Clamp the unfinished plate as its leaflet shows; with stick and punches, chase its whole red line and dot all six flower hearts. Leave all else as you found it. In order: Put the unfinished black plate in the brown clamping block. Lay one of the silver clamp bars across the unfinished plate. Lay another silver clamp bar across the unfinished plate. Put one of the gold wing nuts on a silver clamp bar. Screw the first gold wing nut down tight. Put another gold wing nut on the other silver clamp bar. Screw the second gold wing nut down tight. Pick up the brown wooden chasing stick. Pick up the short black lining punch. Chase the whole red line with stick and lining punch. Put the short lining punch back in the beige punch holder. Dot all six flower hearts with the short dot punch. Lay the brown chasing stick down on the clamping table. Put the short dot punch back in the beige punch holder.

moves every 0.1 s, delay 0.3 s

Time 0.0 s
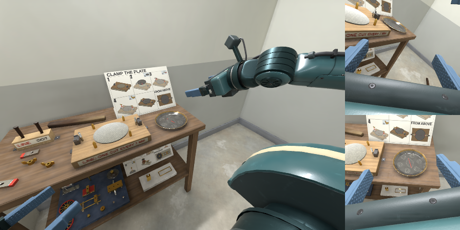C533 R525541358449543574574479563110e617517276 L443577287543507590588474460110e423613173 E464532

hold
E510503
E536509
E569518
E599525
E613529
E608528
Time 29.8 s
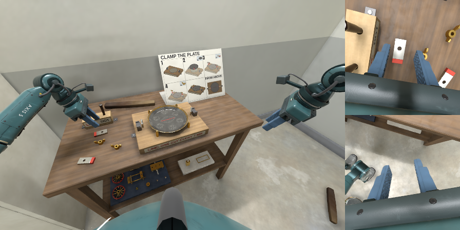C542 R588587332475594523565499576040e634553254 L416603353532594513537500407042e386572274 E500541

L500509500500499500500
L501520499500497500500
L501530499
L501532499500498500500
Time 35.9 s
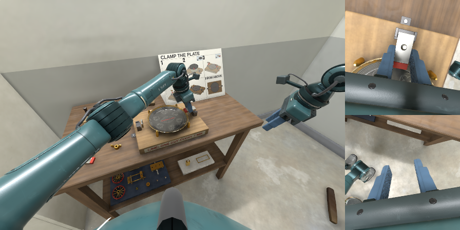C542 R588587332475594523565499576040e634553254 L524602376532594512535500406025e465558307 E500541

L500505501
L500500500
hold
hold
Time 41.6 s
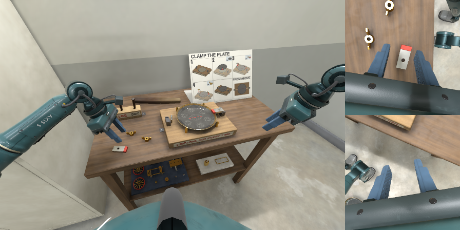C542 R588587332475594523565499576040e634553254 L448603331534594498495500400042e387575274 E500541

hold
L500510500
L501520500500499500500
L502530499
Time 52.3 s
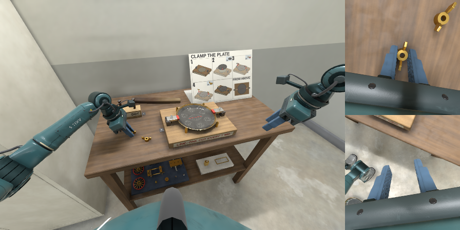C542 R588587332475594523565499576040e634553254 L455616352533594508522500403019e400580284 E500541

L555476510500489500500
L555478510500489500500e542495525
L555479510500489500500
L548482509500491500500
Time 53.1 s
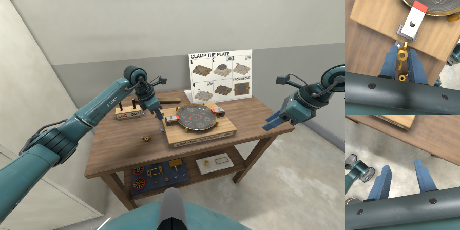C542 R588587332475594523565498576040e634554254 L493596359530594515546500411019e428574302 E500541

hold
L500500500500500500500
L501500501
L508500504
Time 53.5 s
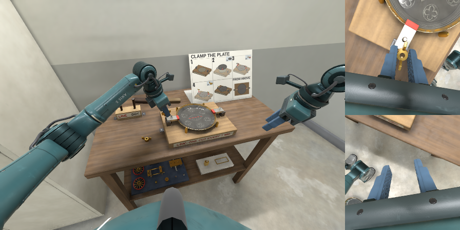C542 R588587332475594523565499576040e634554254 L497595359530594517549500413019e429573303 E500541

L515501507
L515504507
L510507505
hold
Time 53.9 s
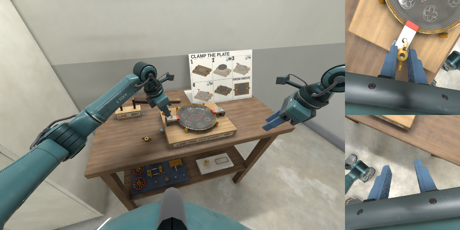C542 R588587332475594523565498576040e634553254 L499595360530594517548500413019e432572304 E500541

hold
L500500500
hold
hold
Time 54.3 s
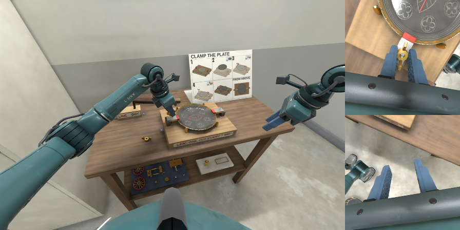C542 R588587332475594523565499576040e634553254 L502597362530594517549500413019e435572304 E500541

L500502500
L500505500
L500506500
L500506500
L500506500
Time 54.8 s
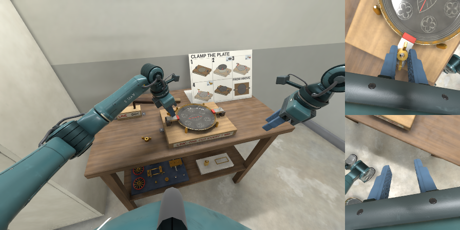C542 R588587332475594523565499576040e634553254 L502598362530594517548500413019e435573304 E500541

L500506500
L500505500
L500505500
L500506500
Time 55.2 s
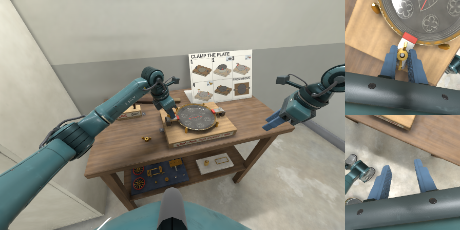C542 R588587332475594523565499576040e634553254 L502600362530594517548500413019e434574304 E500541

L500500500
hold
hold
hold
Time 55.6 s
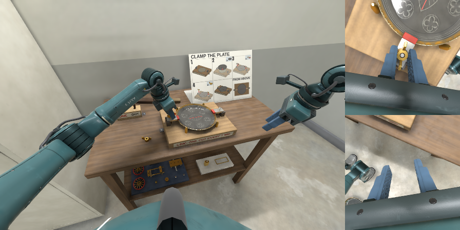C542 R588587332475594523565498576040e634554254 L503600362530594517548500413019e434574304 E500541

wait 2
L499501500497500506528
L499501499493500511500
L499500499492500514500
L499500499492500514500
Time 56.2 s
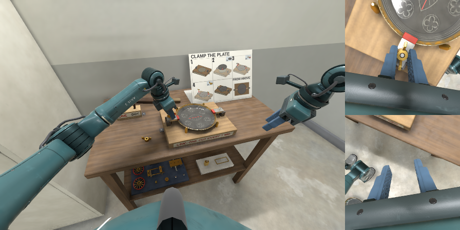C542 R588587332475594523565498576040e634553254 L502601362527595515549500413023e436573304 E500541

L501500496492500514500
L504500494493500513500
L513500497496501509500
L521500499498502504500
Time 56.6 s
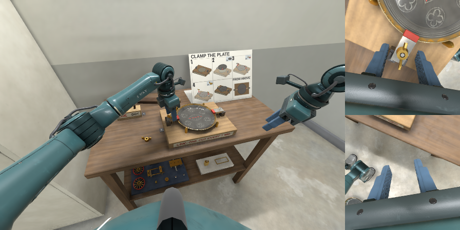C542 R588587332475594523565498576040e634553254 L502601361508600504549499413047e446565308 E500541

L522500491
L516500480500502500500
L502499476500502499500
L489499477500502499500e470508500
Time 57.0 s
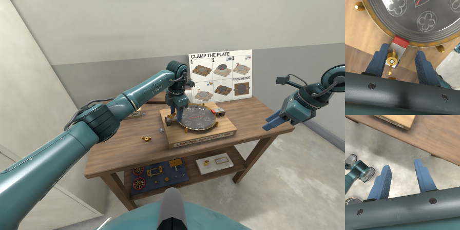C542 R588587332475594523565499576040e634553254 L509601359499600499547500412047e456561308 E500541

L476500484500502500500e463502501
L472500493500502500500e466497501
L475500508499502500500e480494501
L483500521
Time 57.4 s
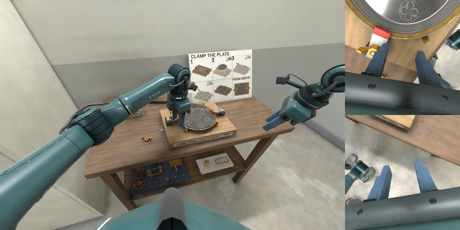C542 R588587332475594523565499576040e634553254 L506601351500600500544500410047e446564308 E500541

L498501525500501500500
L511501523501501501500
L523500515501502500500
L527500506501503500500
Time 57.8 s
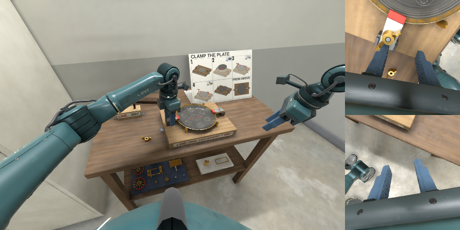C542 R588587332475594523565498576040e634553254 L499601357500600499542499409046e443561309 E500541

L524500491
L515499479500502500500
L500499475500502500500
L486499478500503500500
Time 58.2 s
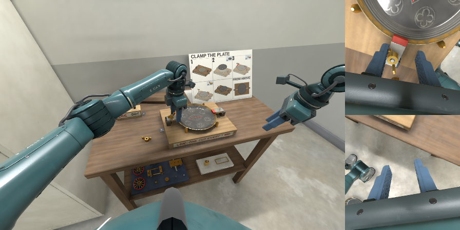C542 R588587332475594523565499576040e634553254 L509601359500600500539500408047e453558309 E500541

L475500486
L472500496499502500500
L476501510e482492501
L485501522499502500500
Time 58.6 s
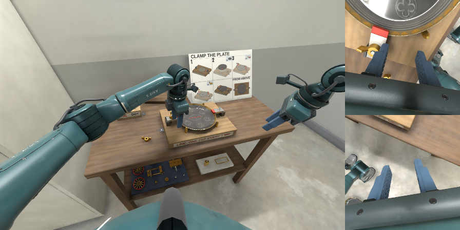C542 R588587332475594523565499576040e634553254 L505600350500600501536501407047e444562309 E500541

L500500526500502500500
L513500522
L524500512501502500500
L528500503
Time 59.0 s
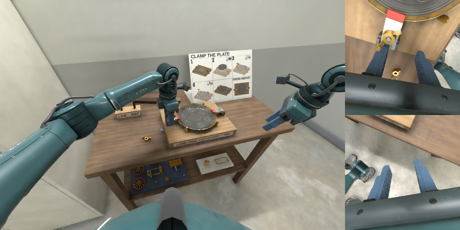C542 R588587332475594523565498576040e634553254 L499601357500600499533499406046e442558309 E500541

L524499489501502499500
L514499478501502499500
L497500475500503500500
L484500479500503500500
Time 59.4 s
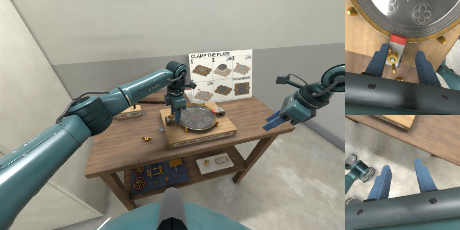C542 R588587332475594523565499576040e634553254 L508600358500600500531500405047e452556309 E500541

L474500489
L472500499499501500500
L477500513499502500500
L487501523
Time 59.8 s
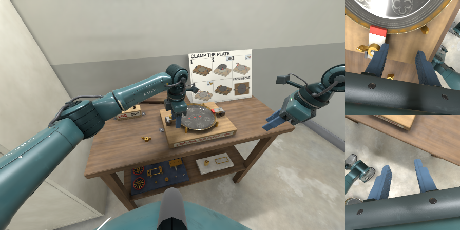C542 R588587332475594523565499576040e634553254 L504600350500600501527501404047e442559309 E500541

L502500524500501501500
L513500521501501501479
L513500515
L506501511501501500500
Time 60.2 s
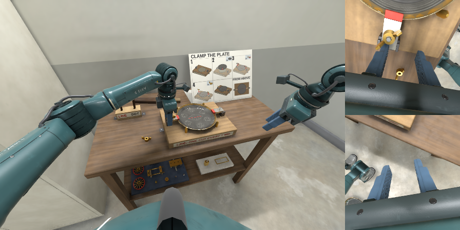C542 R588587332475594523565498576040e634553254 L499601357500600499525499403046e441558310 E500541

L501501506
hold
L500500501
hold
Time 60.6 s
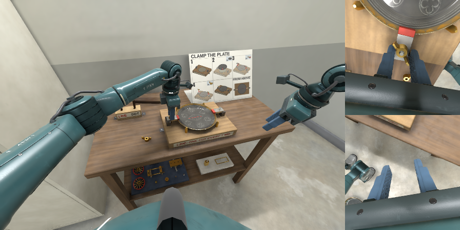C542 R588587332475594523565498576040e634553254 L502601362500600500524500403025e448556310 E500541

hold
L500500500
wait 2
L500500500500521500500
L500500500500543500500
L500500500500553499500
L500500500500552499500
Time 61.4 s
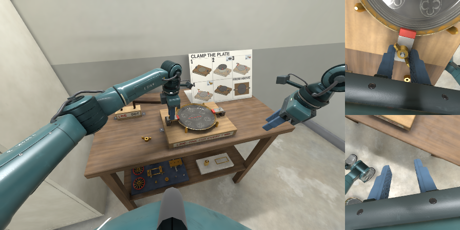C542 R588587332475594523565499576040e634553254 L502601362500600500514500401025e448555310 E500541

L500500500500546500500
L500500500500539500500
L500500500500533500500
L500500500500530500500e502502500
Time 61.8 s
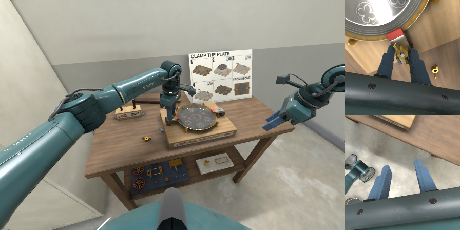C542 R588587332475594523565499576040e634553254 L502601362500600500445500416026e447554310 E500541

L500500500500523500500
L500500500500499500500
hold
hold
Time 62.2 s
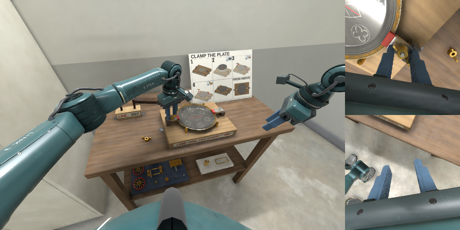C542 R588587332475594523565499576040e634553254 L502601362500600500418500443027e447554310 E500541

hold
hold
R483502502500497500496 L500495500500493500509
R465505504500494500500 L498489500500485500515
R450508506500492500500 L490476497500480499500
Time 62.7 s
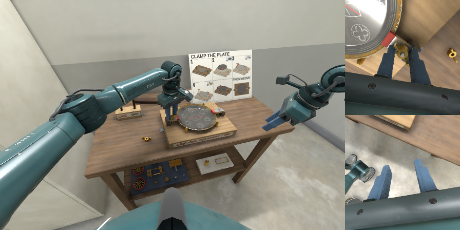C542 R588587332475594523565499576040e634553254 L502601362500600500422500437025e447554310 E500541

R444509506500491500500 L480467493500479497500
R441509506500491500500 L464474487500477495500
R441508506500491500500 L451489482499475494500
R441509506499491500500 L443499480499473493500
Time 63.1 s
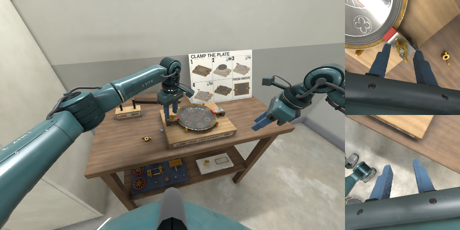C542 R573590334473594520558499582036e628560266 L499594361501600500437501422040e441551310 E500541

R440509506499490501500 L442499480499473492500
R441509507500490501500 L443499480499473492500
R441509507500491501500 L443499480499473493500
R441508507500491500500 L442499480499474493500
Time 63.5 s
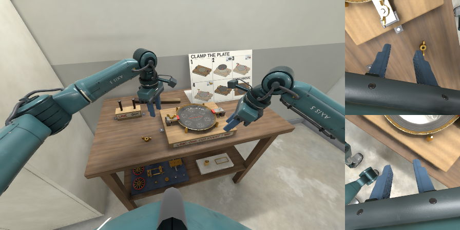C542 R548593336471594516546499589036e615567282 L479589354510599503469506405040e415556304 E500541

R442508506500490500500 L443499480499474493500
R441509506501490501500 L442499480499473493500
R442509506501491501500 L443499481500474493500
R441509506500491501500 L442498481500474493500
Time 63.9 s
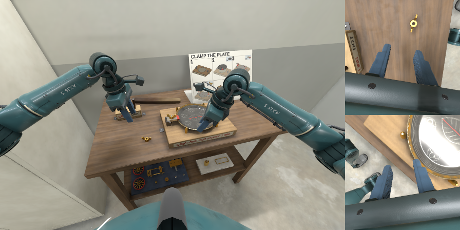C542 R523597339469594511533500594036e598570295 L455589346519598508508507401040e392559287 E500541

R441508507500491500500 L443498481500474493500
R441509507500490500500 L449498483499477494500
R443508506500491501500 L458498486499481495500
R449508506500492501500 L476499493500489497500
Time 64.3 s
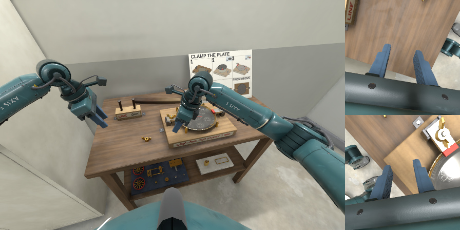C542 R499601341467594506520500598036e578571304 L431588338525595517545504411040e376556265 E500541

R458506505501493501500 L491500498
R475504503
R492501502 L500500500
R500500501
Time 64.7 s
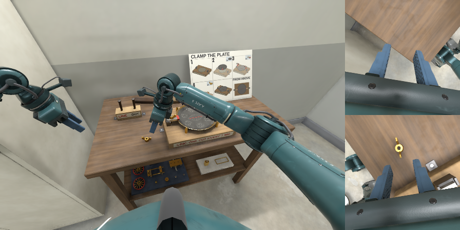C542 R476604344467594502507501600036e557568307 L417588333527594522564500423040e371551254 E500541

hold
R500502500
R499510499
R498519497
